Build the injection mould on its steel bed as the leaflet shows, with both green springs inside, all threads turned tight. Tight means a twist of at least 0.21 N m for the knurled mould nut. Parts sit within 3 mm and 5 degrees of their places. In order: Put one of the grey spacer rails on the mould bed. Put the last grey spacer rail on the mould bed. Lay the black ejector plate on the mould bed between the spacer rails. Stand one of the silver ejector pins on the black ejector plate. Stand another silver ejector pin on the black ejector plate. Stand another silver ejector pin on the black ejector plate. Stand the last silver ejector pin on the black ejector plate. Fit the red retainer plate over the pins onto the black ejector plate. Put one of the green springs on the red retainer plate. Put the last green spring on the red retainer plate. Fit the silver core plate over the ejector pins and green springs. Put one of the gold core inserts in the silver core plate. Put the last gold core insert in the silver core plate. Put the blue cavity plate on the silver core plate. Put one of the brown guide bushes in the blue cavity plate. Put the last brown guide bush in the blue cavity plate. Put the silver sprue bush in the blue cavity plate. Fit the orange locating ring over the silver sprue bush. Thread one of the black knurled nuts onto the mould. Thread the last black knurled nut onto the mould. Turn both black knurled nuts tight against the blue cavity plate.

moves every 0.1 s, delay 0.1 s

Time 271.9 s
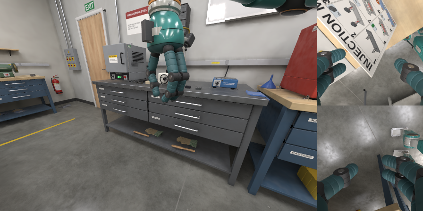C521 R501516309500600500558500418033t500474646i512525647m488525647e576461317 L380478176500600500592500539070t500544646i512458647m488457647e414438114 E465520

B481538452
B481537453
B482536455
B483534458
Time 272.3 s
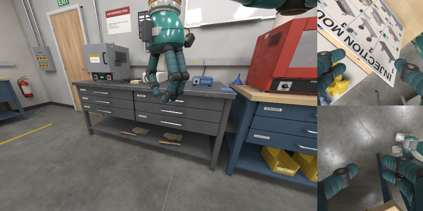C521 R501516309500600500558500418033t500474646i512525647m488525647e575461318 L380478176500600500592500539070t500544646i512458647m488457647e415438115 E465520

B484531460
B486528464
B487525468
B488522472
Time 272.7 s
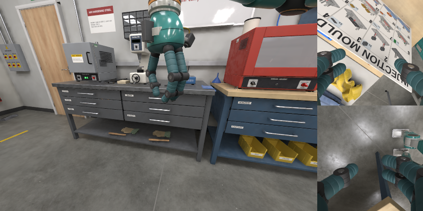C521 R501516309500600500558500418033t500474646i512525647m488525647e575461319 L380478176500600500592500539070t500544646i512458647m488457647e416438115 E465520

B490519477
B493515482
B495511486
B496506491
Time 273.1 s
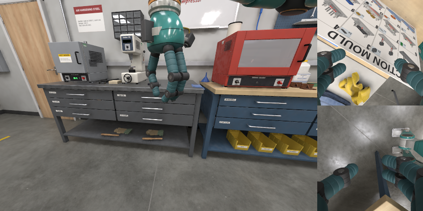C521 R501516309500600500558500418033t500474646i512525647m488525647e575461320 L379478176500600500592500539070t500544646i512458647m488457647e417438115 E465520

hold
hold
hold
hold
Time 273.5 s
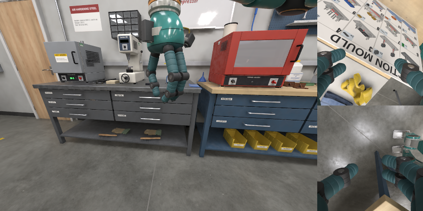C521 R501516309500600500558500418033t500474646i512525647m488525647e574461320 L380478176500600500592500539070t500544646i512458647m488457647e417438115 E465520

hold
hold
hold
hold
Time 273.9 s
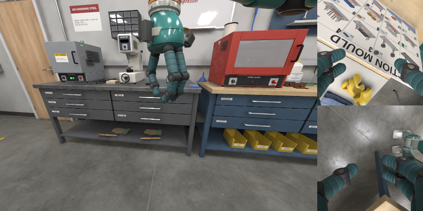C521 R501516309500600500558500418033t500474646i512525647m488525647e574461320 L380478176500600500592500539070t500544646i512458647m488457647e417438115 E465520

hold
L492501490500495500500
L483501479500490500500
L474501469500486500500
L468501462500483500500
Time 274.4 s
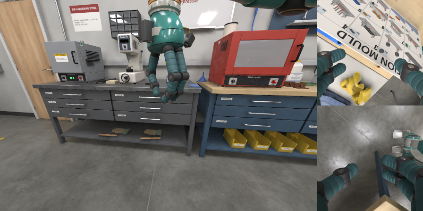C521 R501516309500600500558500418033t500474646i512525647m488525647e574461320 L375478171500600500588499548070t500544646i512458647m488457647e420437113 E465520

L466502459500481500500
L466502459499480501500
L466503460499481501500
L466505461499481501500e491503504
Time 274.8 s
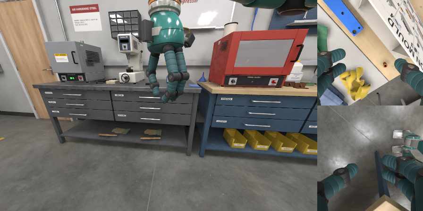C521 R501516309500600500558500418033t500474646i512525647m488525647e574461320 L360479153500600500571499570070t500544646i512458647m488457647e421436114 E465520

L467513467500481500500
L468522474500480500500
L471534484499481501500
L474544494499483501500
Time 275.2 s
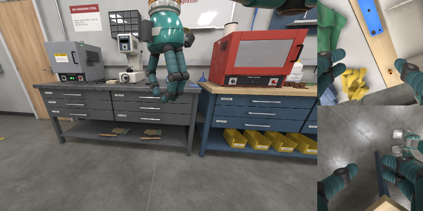C521 R501516309500600500558500418033t500474646i512525647m488525647e574461320 L346486140501600501548499588070t500544646i512458647m488457647e415438117 E465520

L479551502499485501500
L482553507499486501500
L484552510500488501500
L485552512500490501500
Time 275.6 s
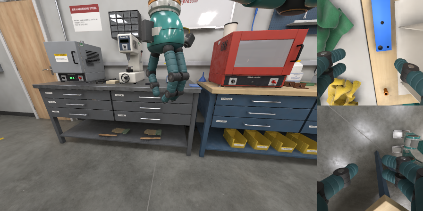C521 R501516309500600500558500418033t500474646i512525647m488525647e574461320 L337508141501600500527500596070t500544646i512458647m488457647e407442121 E465520

L487550517500492501500
L490546520500495501500
L493537519
L496525515
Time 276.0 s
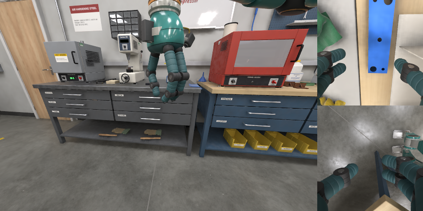C521 R501516309500600500558500418033t500474646i512525647m488525647e574461320 L332529148500600500517500599070t500544646i512458647m488457647e399447128 E465520

L498512508500500500500
hold
hold
hold
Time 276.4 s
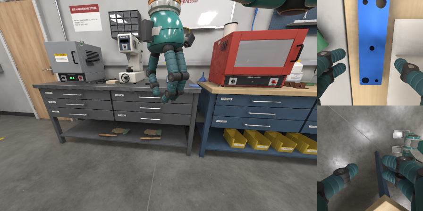C521 R501516309500600500558500418033t500474646i512525647m488525647e574461320 L331533151500600500517500599070t500544646i512458647m488457647e397448129 E465520

L501513503500499500500
L501527505500498500500
L501534504
L500533502
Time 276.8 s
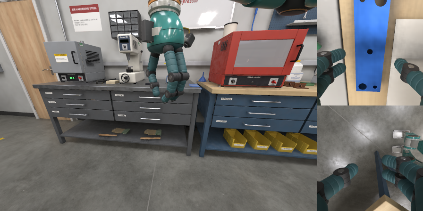C521 R501516309500600500558500418033t500474646i512525647m488525647e574461320 L331543153500600500515500599070t500544646i512458647m488457647e395451132 E465520

L500527500
L500519499
L500510500
hold
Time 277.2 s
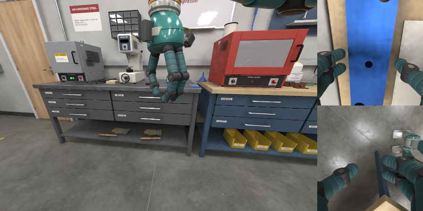C521 R501516309500600500558500418033t500474646i512525647m488525647e574461320 L331552153500600500515500599070t500544646i512458647m488457647e392454134 E465520

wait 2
Lt500495500i500505500m500505500
hold
Li500505500
Lt500495500i500505500m500505500
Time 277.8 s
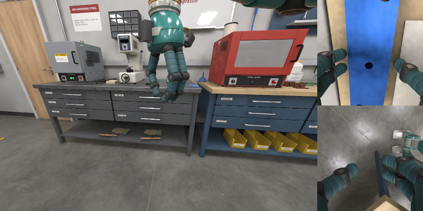C521 R501516309500600500558500418033t500474646i512525647m488525647e574461320 L331552153500600500515500599062t500540646i512461647m488461647e392454134 E465520

Lt500495500i500505500m500505500
Lt500495500i500505500m500505500
Lt500495500i500500499m500505500
Lt500495500i500499500m500500499
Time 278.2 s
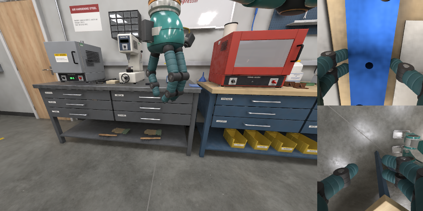C521 R501516309500600500558500418033t500474646i512525647m488525647e574461320 L331552153500600500515500599054t500535646i512464647m488464647e392454134 E465520

L500500501t500489498i500509499m500508499
Lt500478493i500519496m500518496
Lt500470489i500527493m500527493
hold
L500493500t500470489i500527493m500527493
L500480500
